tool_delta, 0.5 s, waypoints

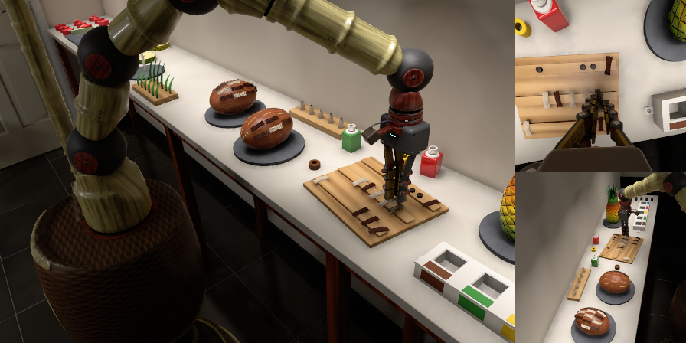R 247 589 752, 0 100 -1, 43 -1 -90, 11. Base. Camera 1510, -6 55 83, 99 11 0

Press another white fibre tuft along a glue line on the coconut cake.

R487314449522482485498 B500500500
